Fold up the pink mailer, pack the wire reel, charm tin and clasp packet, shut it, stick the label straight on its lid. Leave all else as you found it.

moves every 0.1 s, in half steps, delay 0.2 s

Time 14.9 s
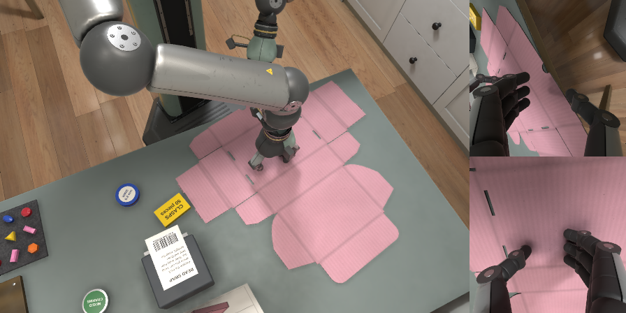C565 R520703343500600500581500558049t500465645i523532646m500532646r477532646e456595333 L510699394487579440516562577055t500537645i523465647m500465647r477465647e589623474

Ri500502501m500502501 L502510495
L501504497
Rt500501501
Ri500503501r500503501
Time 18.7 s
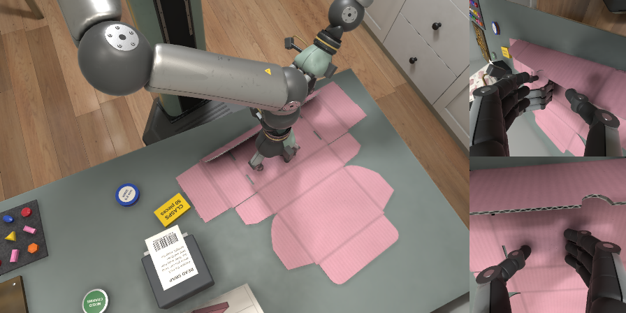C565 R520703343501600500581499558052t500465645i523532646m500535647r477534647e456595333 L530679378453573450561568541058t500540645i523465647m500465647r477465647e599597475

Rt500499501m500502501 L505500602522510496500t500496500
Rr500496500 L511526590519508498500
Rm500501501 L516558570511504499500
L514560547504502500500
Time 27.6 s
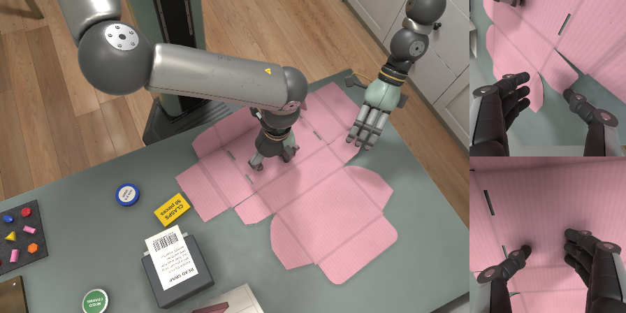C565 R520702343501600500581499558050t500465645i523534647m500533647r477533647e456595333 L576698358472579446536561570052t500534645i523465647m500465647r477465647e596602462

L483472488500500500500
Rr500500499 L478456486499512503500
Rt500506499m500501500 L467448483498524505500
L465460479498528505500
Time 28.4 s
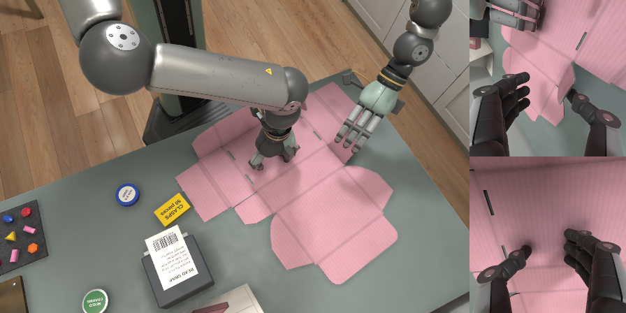C565 R520703343501600500581499558049t500466645i523533647m500533647r477533646e456595333 L565687351458576451546565560056t500538645i523465647m500465647r477465647e595597454

L469498482497522504500
Rt500504500 L466500481498522505500t500499500
L465504479498520505500
Ri500498500m500502500 L458514474499518503500
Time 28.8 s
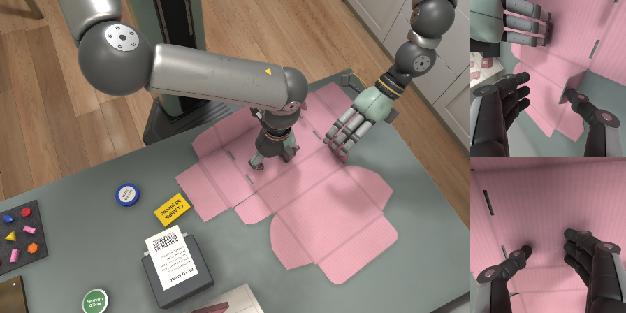C565 R520703343501600500581499558048t500467644i523533647m500533647r477533647e456595333 L558685348447574458554567551055t500537646i523465647m500465647r477465647e592596445

Rt500503500 L451528468499514503500
L454542469
L462552476t500499499
Rt500502501 L480534487500500500500
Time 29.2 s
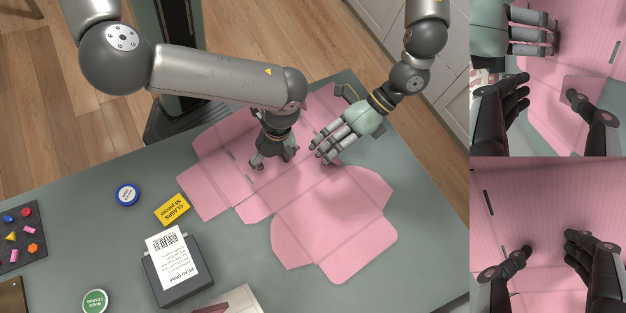C565 R520703343501600500581499558048t500467644i523533646m500533646r477533647e456595333 L550688342441572464557569544055t500537645i523465647m500465647r477465647e587599437

Ri500497501 L494512496
Rt500501501
hold
L500496500
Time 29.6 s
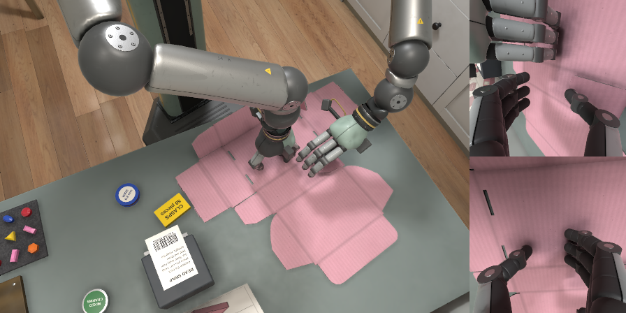C565 R520703343501600499581500558049t500467645i523533646m500533646r477533647e456595333 L545695339440572464558569543053t500535644i523465647m500465647r477465647e583604432

Rt500501501m500501501 L504464503t500502501
L510426506t500502501
Rt500500501 L519414520501492497500e540448541
L526430536503484496500e544456559
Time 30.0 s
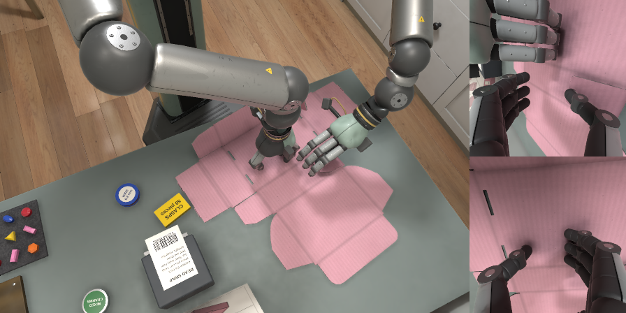C565 R520702343501600500581500558049t500467645i523533647m500533647r477533647e456595333 L546690340440572464558570543054t500536645i523465647m500465647r477465647e586599435

L535456550503476496500e542474577
Rr500501500 L540478559502470495500
L539490563502468495500
Rt500499501 L539492563504468494500
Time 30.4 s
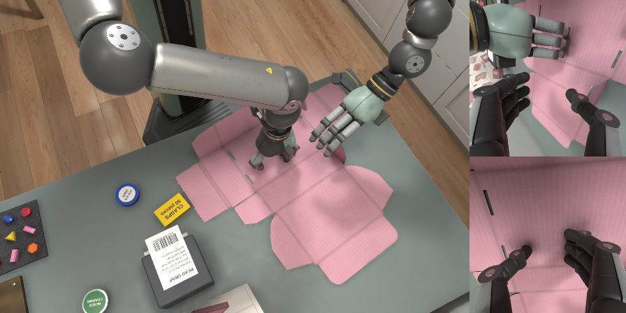C565 R520702344501600500581500558049t500466645i523533647m500533647r477533647e456595333 L553677348448574457553567552055t500537645i523465647m500465647r477465647e595593452

L540496565504468494500
Rt500499500 L542500569504468494500
L542516573502476495500e509494578
Ri500499501 L540534574503484496500
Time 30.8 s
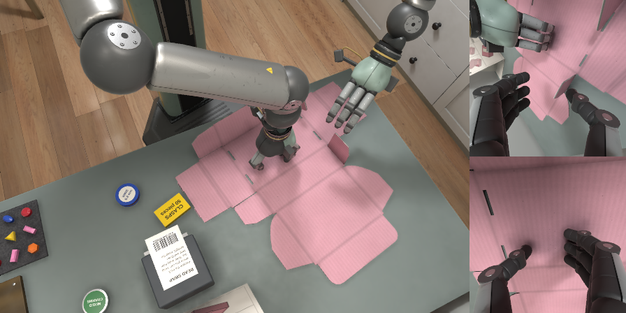C565 R520702344501600500581500558049t500466645i523533647m500533647r477533647e456595333 L562676363464577447541563565055t500537645i523465647m500465647r477465647e600592472

L538548570501492497500
L535556568
L533560568
Rt500499501 L531558565
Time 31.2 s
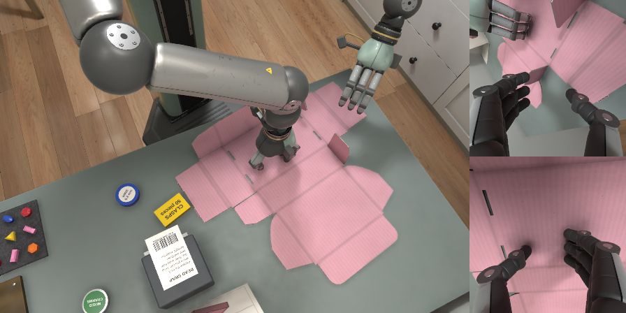C565 R520703344501600500581499558049t500466645i523532647m500533647r477533647e456595333 L571684379472579445536562570055t500537645i523465647m500465647r477465647e600593487

Ri500500501 L520538541
L506512513
hold
Rm500503501 L497500499
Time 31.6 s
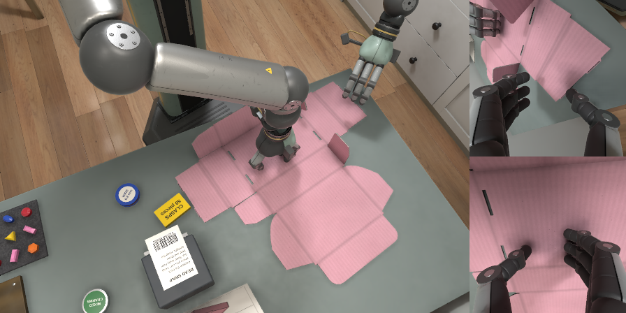C565 R520702344501600500581499558049t500465645i523532647m500533647r477533647e456595333 L577694390472578445536562570055t500537645i523465647m500465647r477465647e599595493

Ri500501501r500501500 L497502499
Rt500498501 L496520495
L490538489
Rm500503500 L483530484
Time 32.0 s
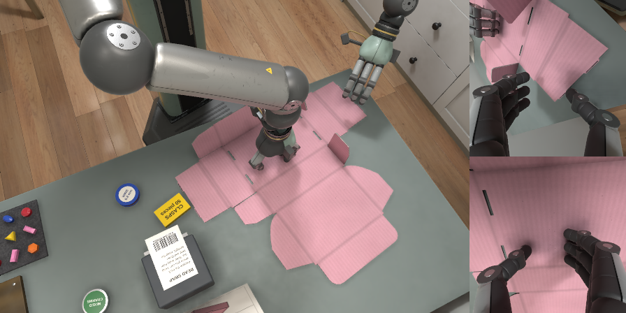C565 R520702344501600500581499558049t500466645i523532647m500533647r477533647e456595333 L577695390472579445536562570055t500537645i523465647m500465647r477465647e599596492

L480508481e501504475
Ri500502501 L480504481
Rr500500501
Rr500500501
